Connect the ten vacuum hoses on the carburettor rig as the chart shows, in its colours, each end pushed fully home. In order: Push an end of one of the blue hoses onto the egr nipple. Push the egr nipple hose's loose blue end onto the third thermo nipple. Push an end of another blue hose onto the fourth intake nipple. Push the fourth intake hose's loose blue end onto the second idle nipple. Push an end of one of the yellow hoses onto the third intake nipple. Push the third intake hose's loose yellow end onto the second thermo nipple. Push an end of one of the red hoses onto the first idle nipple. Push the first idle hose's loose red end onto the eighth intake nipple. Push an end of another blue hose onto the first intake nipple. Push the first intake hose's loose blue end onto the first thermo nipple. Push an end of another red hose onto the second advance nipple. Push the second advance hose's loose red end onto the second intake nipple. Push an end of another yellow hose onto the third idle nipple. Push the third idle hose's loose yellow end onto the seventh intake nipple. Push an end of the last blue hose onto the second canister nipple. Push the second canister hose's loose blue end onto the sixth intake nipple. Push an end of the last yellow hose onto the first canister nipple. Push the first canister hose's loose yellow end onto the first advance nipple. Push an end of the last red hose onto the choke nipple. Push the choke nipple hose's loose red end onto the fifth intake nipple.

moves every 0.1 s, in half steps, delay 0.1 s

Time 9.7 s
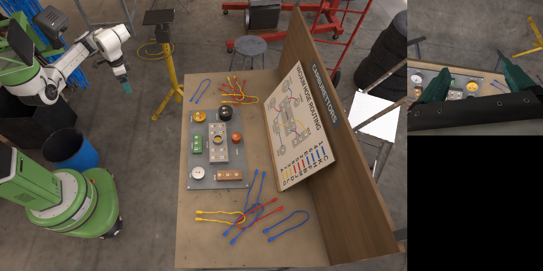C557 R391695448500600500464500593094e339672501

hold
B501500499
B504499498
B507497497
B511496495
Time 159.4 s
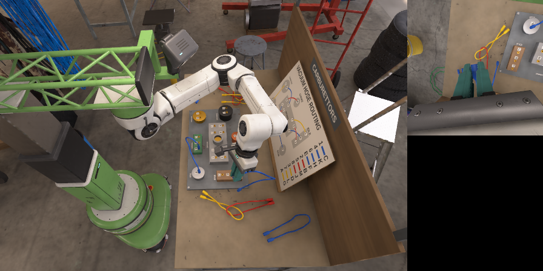C557 R511696327480595475466518592012e506656420

R515506533486534489500
R516506531486534489500
R518504532487534487500
R517504534487534487500
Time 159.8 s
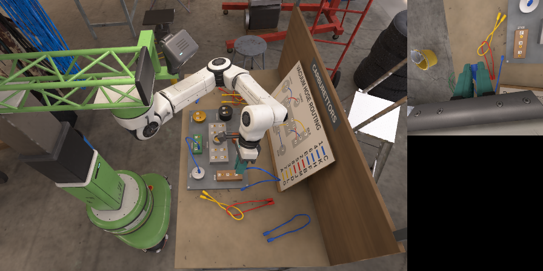C557 R514697334481593469492530595012e501664427

R517504534487534487500
R517504534487534487500e475520525
R517504534488534485500e475508525
R517504534488534485500e472516525
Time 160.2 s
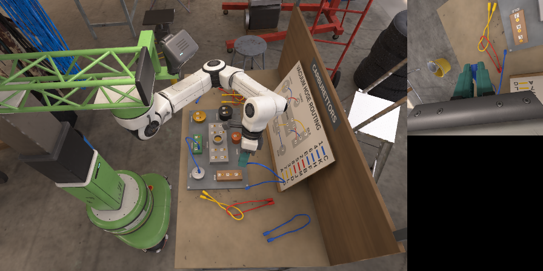C557 R518698342481592465518539590012e496671432

R518504532486534484500e477522518
R516506531486534484500e474530519
R515506533486532484500e476530516
R517504534486532484500e478526512
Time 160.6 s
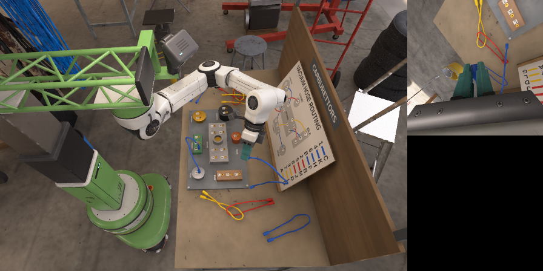C557 R521699349482590460544544578012e491675437

R517504534486532484500e478526512
R518504532487534483500e483522508
R515504533487534483500
R516504531487532483500
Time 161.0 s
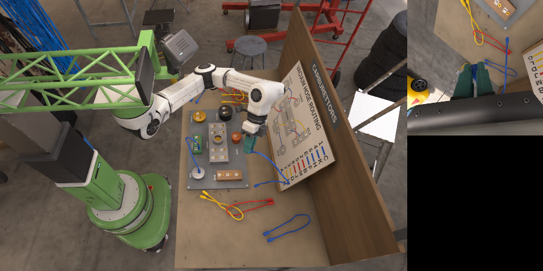C557 R525701356482588455566544561012e486681439

R517504534487530483500
R517504534487532480500
R517504534487532480500
R516504531488532481500
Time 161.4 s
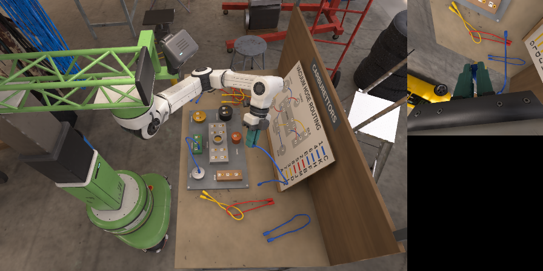C557 R529702363483585451584539539012e483686441

R516506531488530481500
R515510528487530480500e485516505
R513512525487530480500
R511516521488530478500
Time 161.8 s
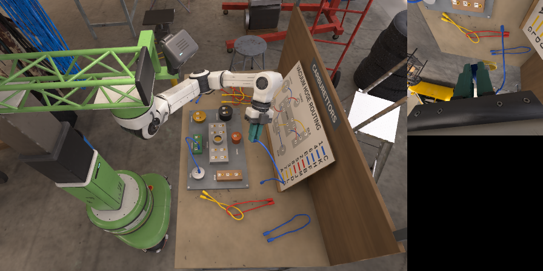C557 R532703369483583447595529515012e480690441

R508520517486530477500e480508509
R505526510487528480500e482502510
R503534507488526481500
R502544504490524482500
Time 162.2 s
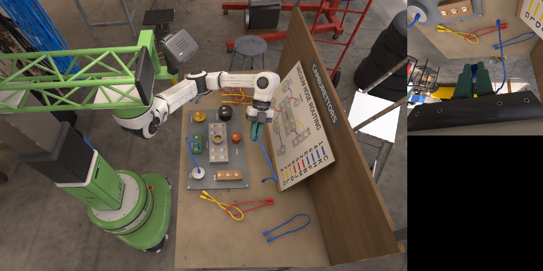C557 R534708372484580442599515492012e476692443

R502552501492520483500
R497558501494516487500
R493562500495512490500e476540492
R488564504495508492500e472536496
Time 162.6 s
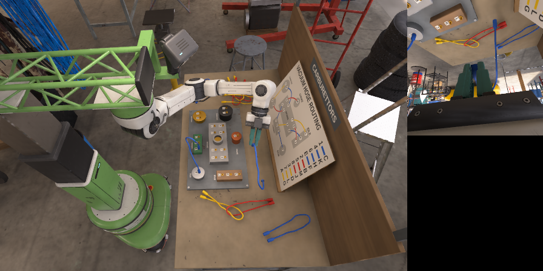C557 R533720373484578440598503478012e473701441

R480562506498506496500
R472558511
R464554513
R455550515
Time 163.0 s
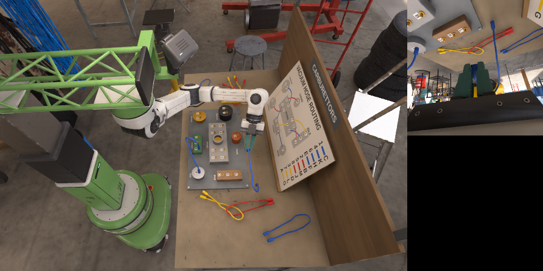C557 R529733374484578439597500475012e466709440

R449542518500500500500
R442536521e433526505
R437532522e430522506
R437530522e428522502
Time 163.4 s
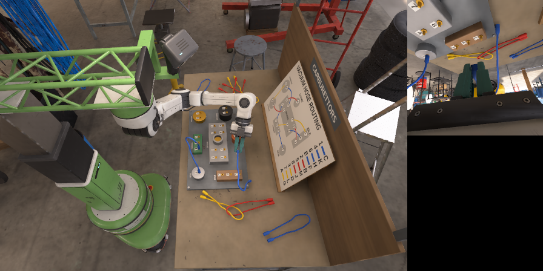C557 R518742378484578439597500475012e453716440

R437530522e428522498
R440530521e429518496
R442532521
R449534518
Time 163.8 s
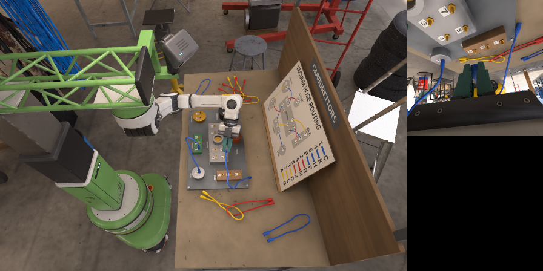C557 R503750384484578439597500475012e434721440

R457536516
R465536514
R472532511
R481528507
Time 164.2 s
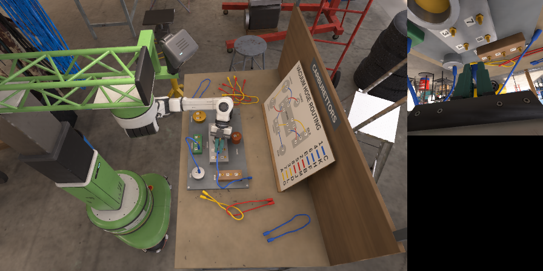C557 R496757386484578439597500475012e426724438

R489526503
R494520501
R499516502
hold
